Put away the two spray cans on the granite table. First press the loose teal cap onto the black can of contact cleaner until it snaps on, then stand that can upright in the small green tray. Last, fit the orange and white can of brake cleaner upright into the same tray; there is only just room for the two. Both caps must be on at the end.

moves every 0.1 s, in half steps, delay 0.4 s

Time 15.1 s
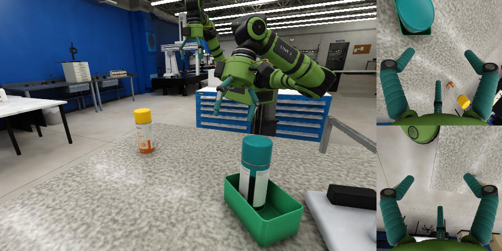C520 R508497483500600500535500406102e531459546 L522533366468588465443452434102e601518399

L386502610489514512500
L386500610489514512500
L388498611490514513500
L386498613490516513500
L386500610490516513500
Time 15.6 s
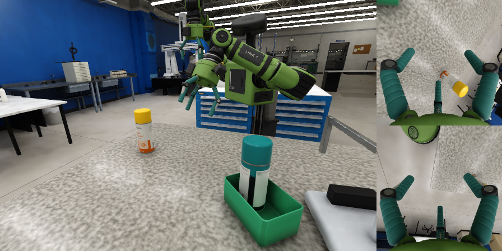C520 R508497483500600500535500406102e531459546 L500534387458583463440444443102e587519401

L386500610490516510500
L390500605490514510500
L396500602490514510500
L413500588492512509500
L433498566493508507500e453492541
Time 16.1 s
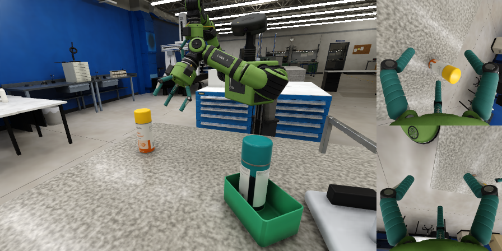C520 R508497483500600500535500406102e531458546 L478534407449577462440436453102e569520407

L457498542496506507500
hold
L492500509
hold
L499500501500500500500
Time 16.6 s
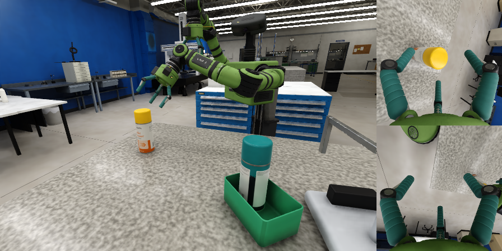C520 R508497483500600500535500406102e531458546 L460534425442572462440430461102e553519417

hold
hold
hold
L489514492
L476530485
L458550474
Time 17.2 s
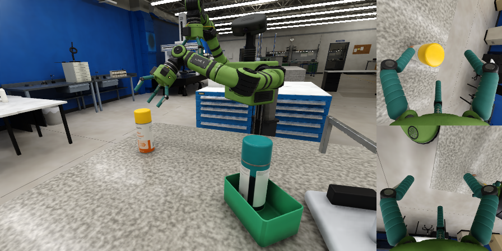C520 R508497483500600500535500406102e531459546 L459534426440571462440429462102e551519419

L450562468
L453558471
L464544477
L478526485
L490512493
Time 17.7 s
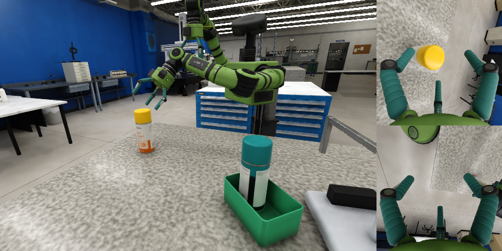C520 R508497483500600500535500406102e531459546 L456537425440571462440429462102e550520420

hold
L500500500500500500460
L500500500500500500460
L500500500500500500460
L499500501500500500466
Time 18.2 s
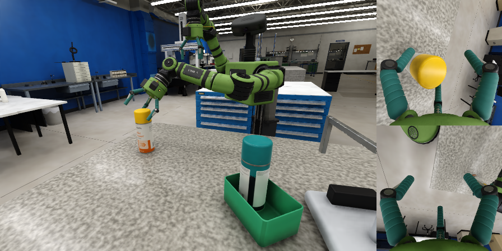C520 R508497483500600500535500406102e531459546 L449545420441571462440429462102e547523422

hold
hold
hold
hold
hold
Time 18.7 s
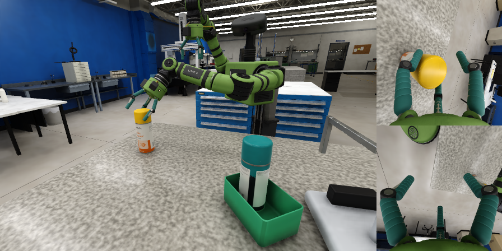C520 R508497483500600500535500406102e531459546 L449545420441571462440429462075e547523422

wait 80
L501480496500496500500
L505460489500490500500
L525440463500480500500
L547434434500472500500
L569446405500466500500
L580458385499466501500
L584472375500466500500
L585476374500466500500
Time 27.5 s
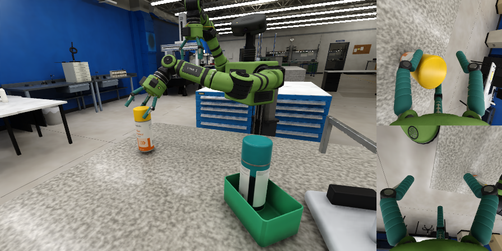C520 R508497483500600500535500406102e531459546 L450541419442571460442430460075e547521423

L585476374500466500500e557486458
L587476375500466500500
L588476377500466500500
L589478375500466500500
L588478374500466500500
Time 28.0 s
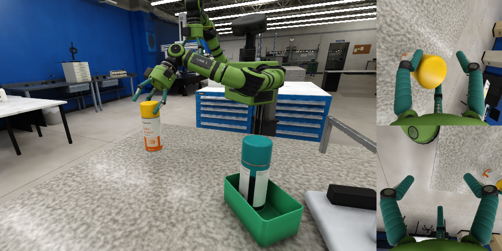C520 R508497483500600500535500406102e531459546 L465533396454571447453429447075e557518414

L587478375500466500500
L587478375500466500500
L588478377500466500500
L588478377499466499500
L588478377500466500500
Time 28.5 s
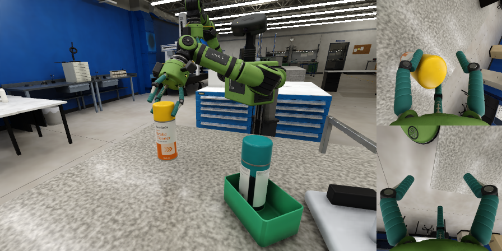C520 R508497483500600500535500406102e531459546 L480529374465571439465429439075e565516409

L588478377497468500500
L591480379499468501500
L598482386497468500500
L605486393500466500500
L617492407500466500500
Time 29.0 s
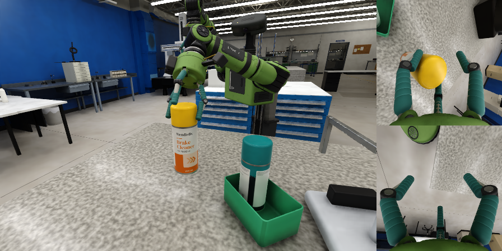C520 R508497483500600500535500406102e531459546 L499525348481571432481430432075e570513407

L626498421500466500500e535486487
L628502445499468499500
L625506465499470499500
L603506485500476500500
L575506497500482500500
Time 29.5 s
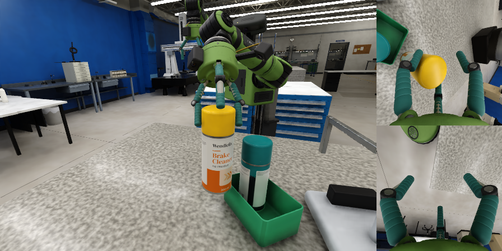C520 R508497483500600500535500406102e531459546 L518523326496571430496430429075e572509406

L542502502
hold
hold
hold
hold
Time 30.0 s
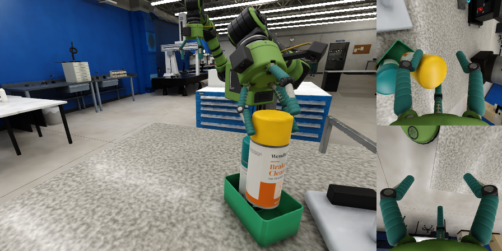C520 R508497483500600500535500406102e531459546 L538524321508570429508429430075e583511402

hold
L501516501
L501538501
L501568501
L501588501
L500588503503500500500
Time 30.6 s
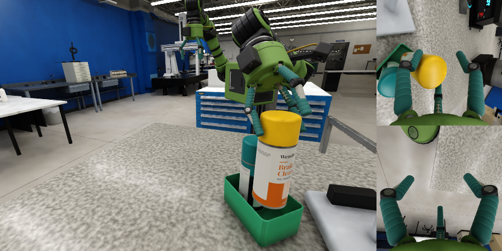C520 R508497483500600500535500406102e531459546 L540524321509570430509429430075e584512402

L500574503
L500554503
L500538503
L500524503
hold
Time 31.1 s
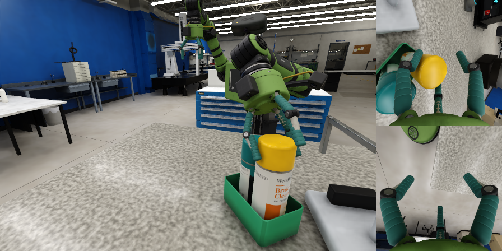C520 R508497483500600500535500406102e531459546 L540538321509570430509429430075e589517400

hold
hold
hold
hold
hold
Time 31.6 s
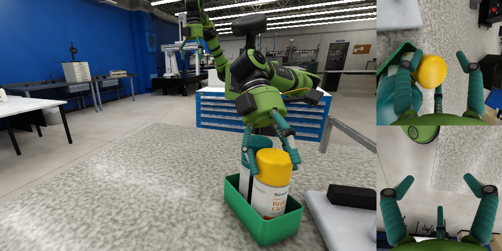C520 R508497483500600500535500406102e531459546 L540544321509571430509429430075e590521400

hold
L500502500500500500527
hold
hold
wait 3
L500492506
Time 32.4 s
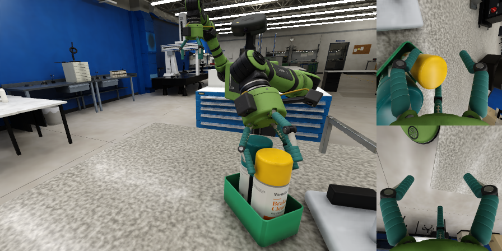C520 R508497483500600500535500406102e531459546 L540544321509571430509429430097e590521400

L499480518
L495458540
L491436564
L490420579e511476500
L490418582e506470500
L493428571e497474500
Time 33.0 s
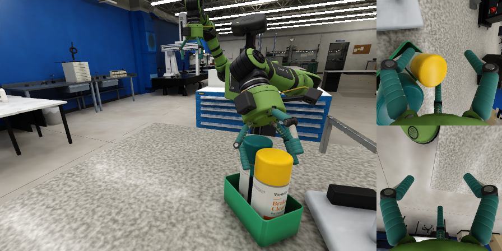C520 R508497483500600500535500406102e531459546 L540542323509571430509429430102e591520400

L495446554
L496466535
hold
hold
hold
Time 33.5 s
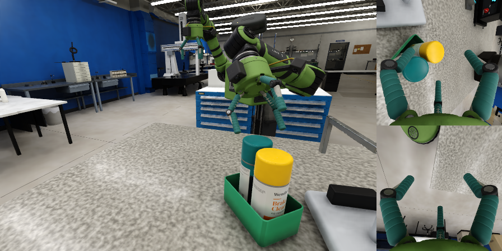C520 R508497483500600500535500406102e531459546 L538528337509570430509429430102e593516400

L499498501
hold
hold
hold
hold
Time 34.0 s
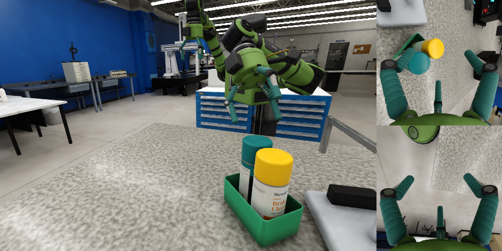C520 R508497483500600500535500406102e531459546 L538526339509571430509429430102e592515400

hold
hold
hold
hold
hold
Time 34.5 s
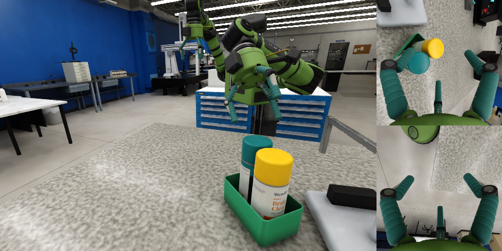C520 R508497483500600500535500406102e531459546 L538525339509571430509429430102e592515400

done
